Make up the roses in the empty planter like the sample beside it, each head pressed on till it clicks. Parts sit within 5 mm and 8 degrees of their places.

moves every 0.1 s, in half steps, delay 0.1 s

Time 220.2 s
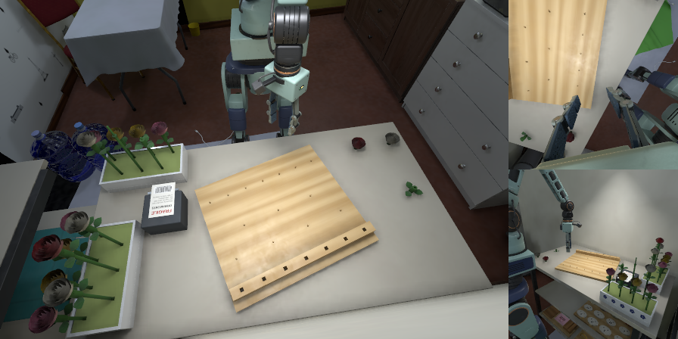C558 R517634376500600500427500568062e516494429

R609520518499498498500
R609520518
R606520515
R609520516
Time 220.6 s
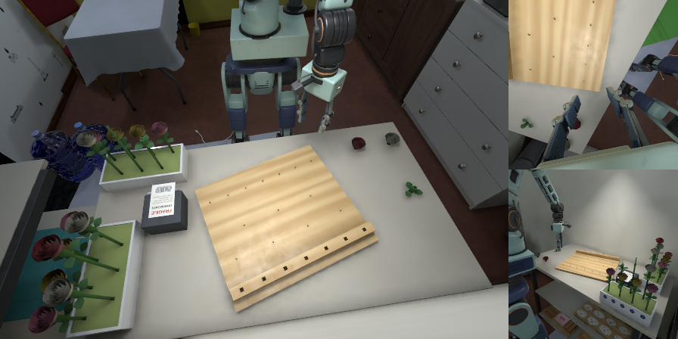C558 R540638380500600500426500568062e527497430

R609520516
R609520518
R608520519
R608520519
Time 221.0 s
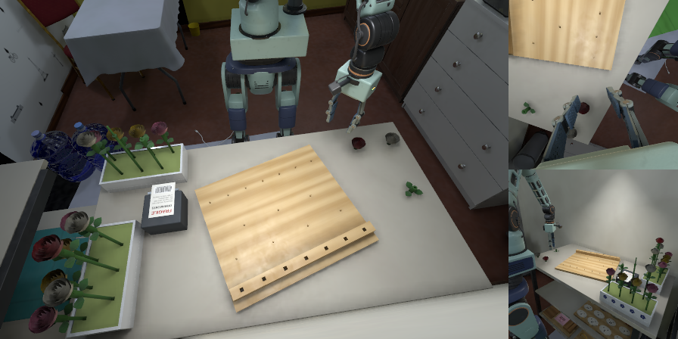C558 R564642384500600500426500568062e540503431

R609522516
R607522517e559540514
R605522518499498498500e558542516
R608524519
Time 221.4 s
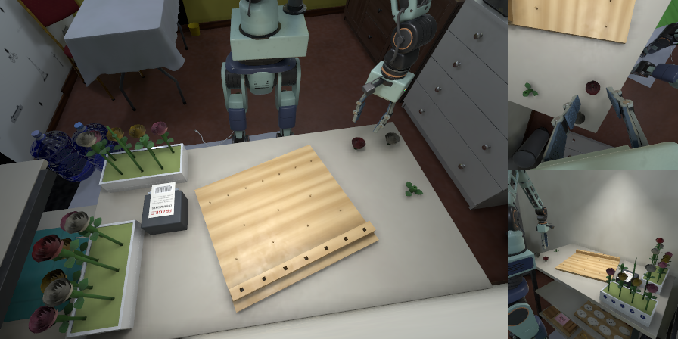C558 R588647387500600500426499567062e553511434

R604528516
R602532516
R594538515
R578544514
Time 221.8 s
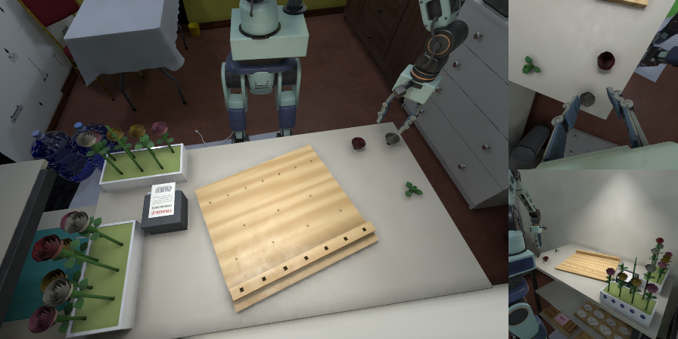C558 R613655391499600500426499567062e568526437

R547548508
R518544502
R504526499
hold
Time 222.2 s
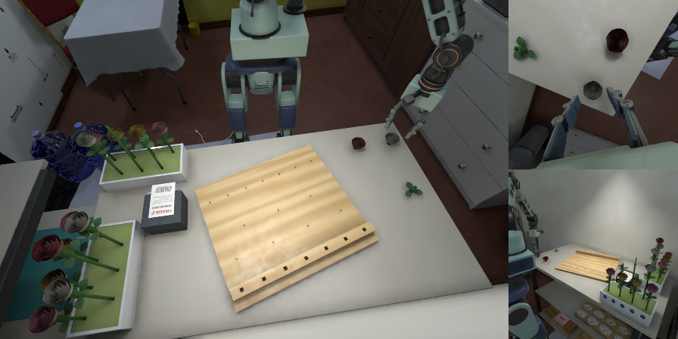C558 R619663393500600500426500567062e572534436

hold
hold
hold
R497526499
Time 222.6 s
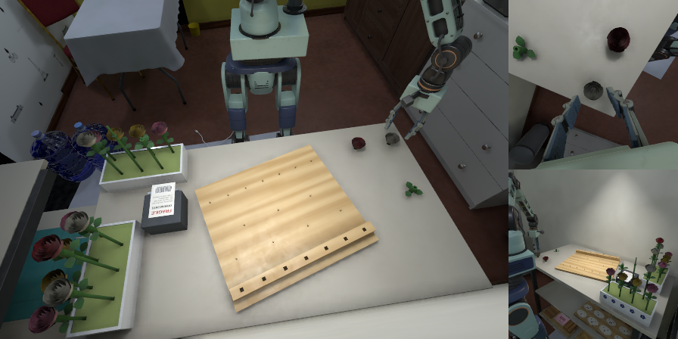C558 R619663393500600500426500567062e573534436

R497550499
R500554500
R503538501
R501524502
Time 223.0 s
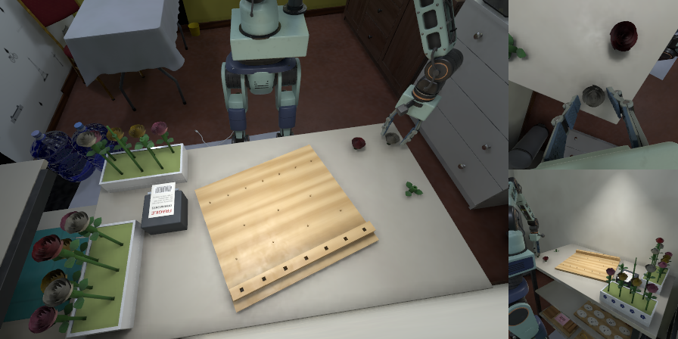C558 R619672392500600500426500567062e574539434

R500514500
hold
hold
hold
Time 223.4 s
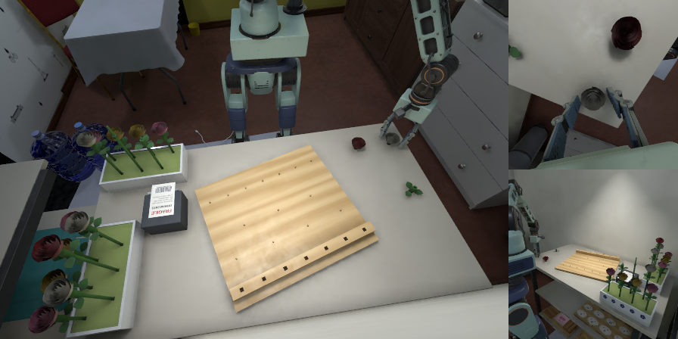C558 R619675392500600500426500567062e575542434

R500500500500500500481
hold
hold
hold
hold
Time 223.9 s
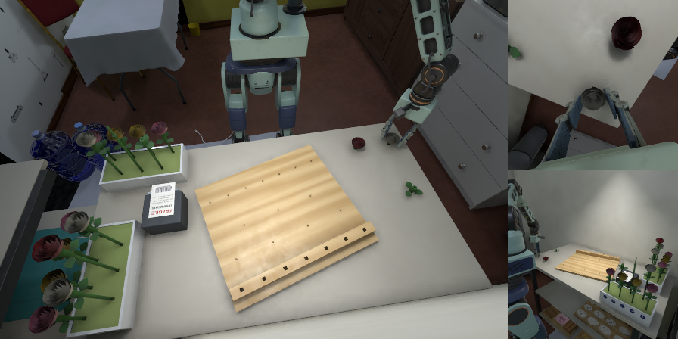C558 R619675392500600500426500567048e575542434

hold
R497488499500500500496
R493464498
R473446494
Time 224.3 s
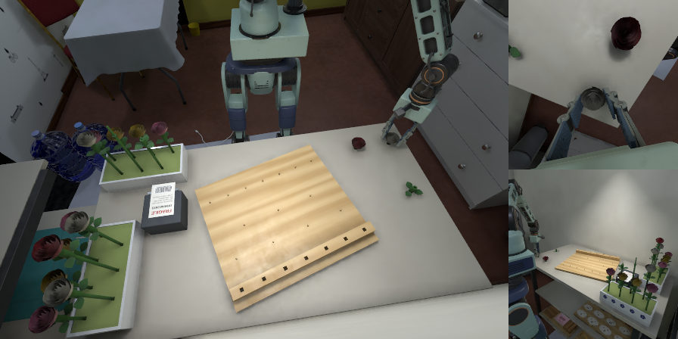C558 R619673392500600500426500567047e574539434

R442442490
R418446487500498500500
R408452484
R404456484501496502500
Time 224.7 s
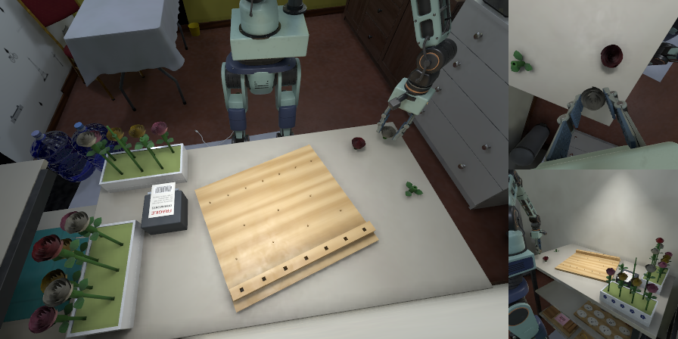C558 R608662390501600499425501566047e567527434

R402460484
R400462485501496502500
R399462483501496502500
R399464483501496502500
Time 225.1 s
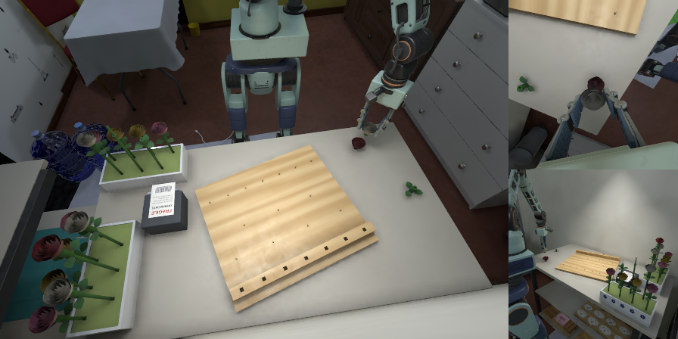C558 R586653387501600499423502564047e555514431

R401466482501494502500
R399466483501494502500
R401466482501496502500
R401466482501496502500
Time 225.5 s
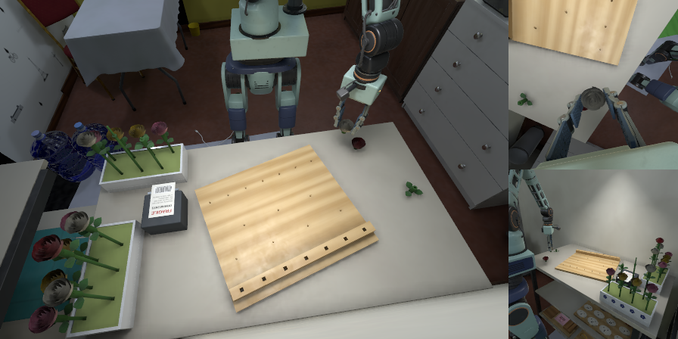C558 R564645384501600499421501561047e541504429

R398466484501496502500
R400466485501494502500
R400466485501494502500
R399464483501496502500
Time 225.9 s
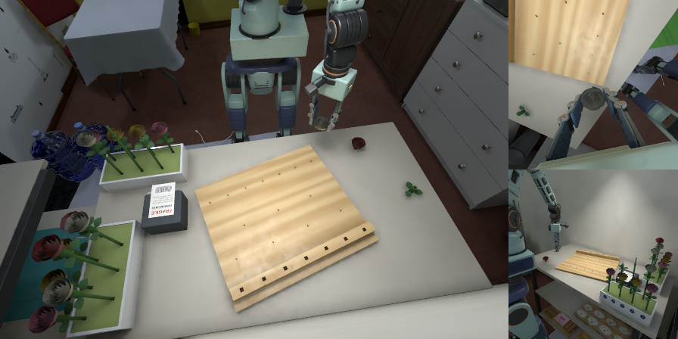C558 R543638380501600499419501558047e527497430

R399466483501496502500
R399466483501494502500
R400466485
R400466485499496503500
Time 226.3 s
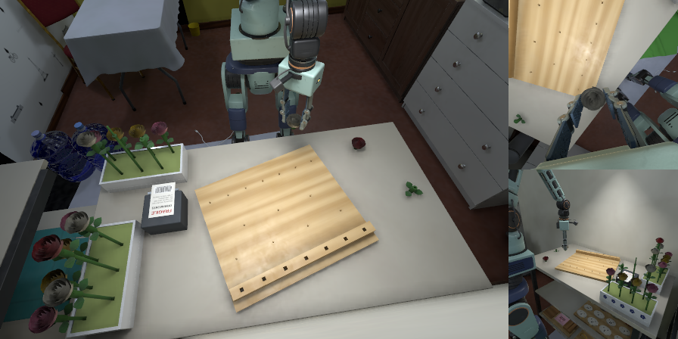C558 R520630376501600500416501555047e515493432

R398466484499494503500
R398466484501494502500
R398466484501496502500
R399466483501496502500
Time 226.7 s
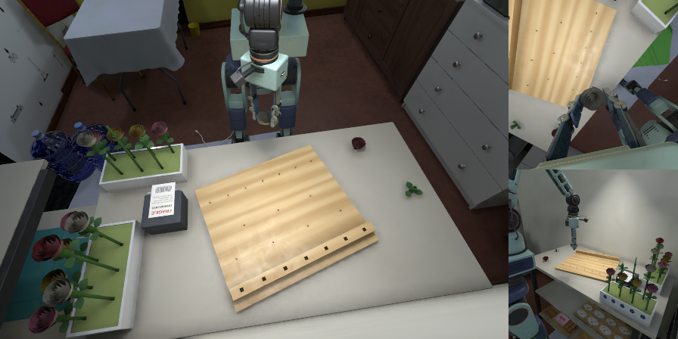C558 R495622372501600499414501551047e504490434

R402466484501496502500
R400466485500496500500
R400468485500496500500e479504488
R400466485501494502500
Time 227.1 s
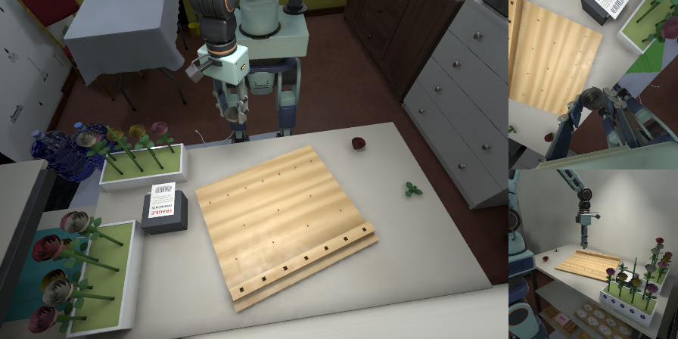C558 R477615369501600499413501549047e499490434

R402466484501494502500
R400468485499496503500
R398468484498496501500
R400468485500496500500
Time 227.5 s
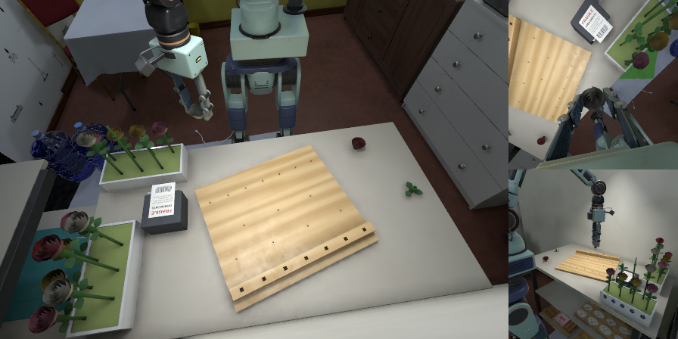C558 R452607365501600499411501545047e492493428

R400470485501496502500
R398472484
R398474484500498500500
R402482484
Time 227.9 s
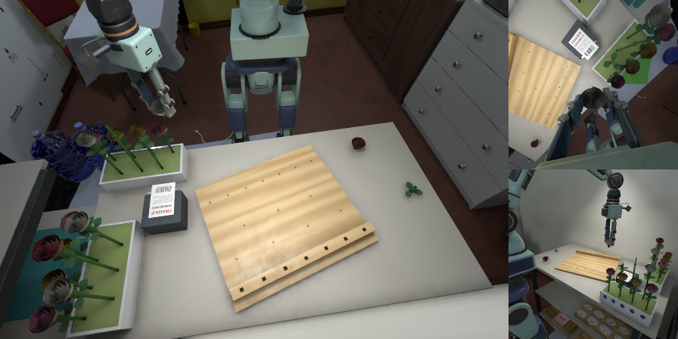C558 R429600362501600499409501542047e482498421

R409496486
R431512489499498503500
R465530495
R491530497
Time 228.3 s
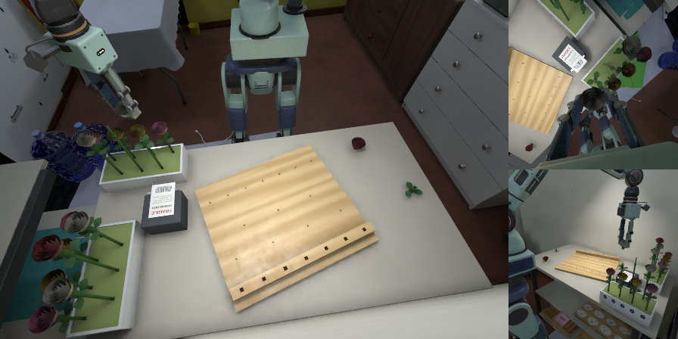C558 R413599359501600499409502541047e474504415

R500516500
hold
hold
hold
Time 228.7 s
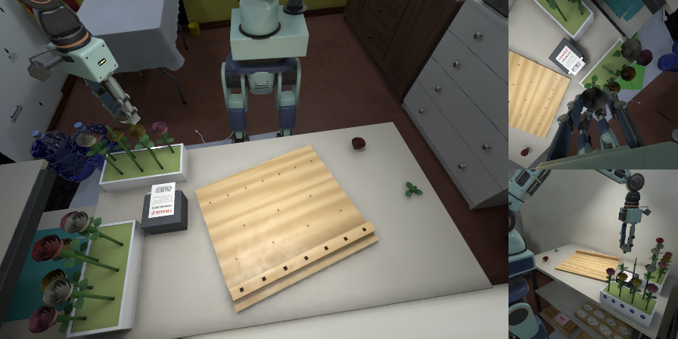C558 R411603359500600499409501541047e473505414

R500534500
R500564500
R498562501
R498542501
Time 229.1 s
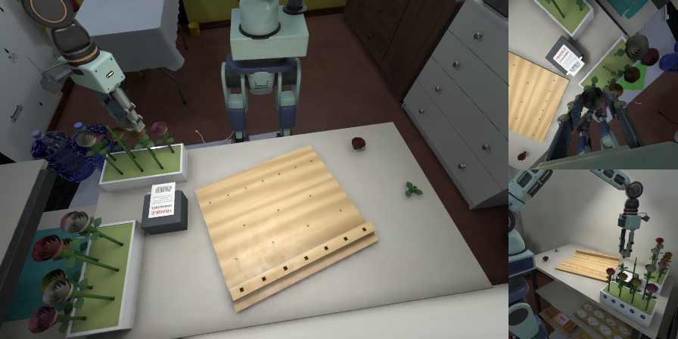C558 R411612359501600499409501541047e472507412

R501528502e500510487
R502522499
R502516499
R500512500
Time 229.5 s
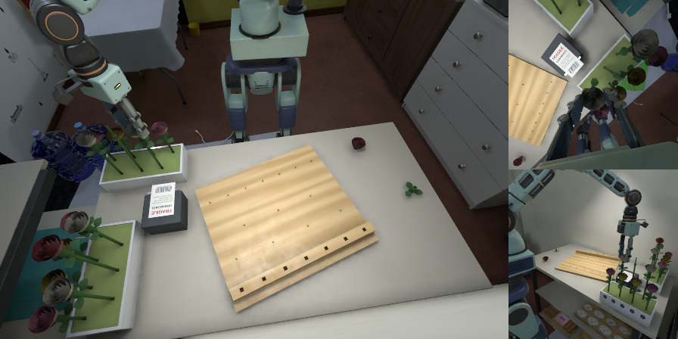C558 R411618359500600499409501541047e471510410

R500508500
hold
hold
R500506500
R500510500
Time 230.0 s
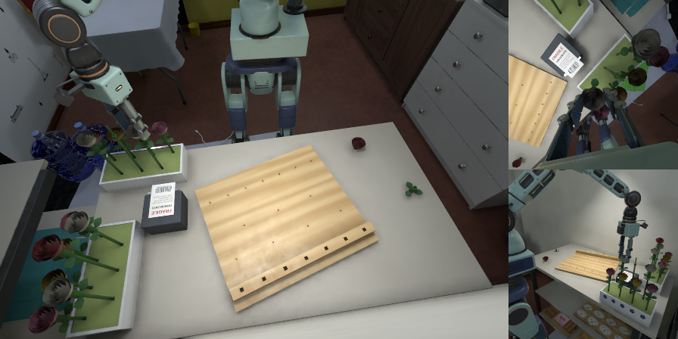C558 R411619359500600499409501541047e471510409

R500516500
R501520502
R501518502
hold
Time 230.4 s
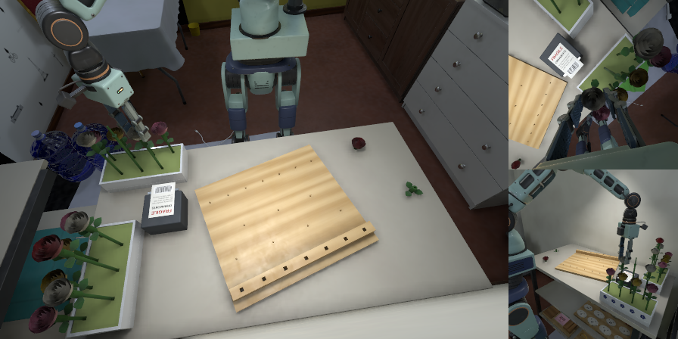C558 R411621359500600498409501541047e471511409

hold
R503504501
R503500501502500499513
R500498500
hold
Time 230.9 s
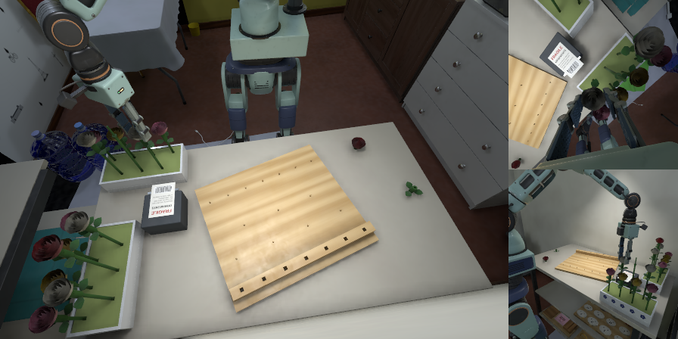C558 R411621359500600499409501541051e471511409

hold
R501496502
R500474500
R504452501500500500470
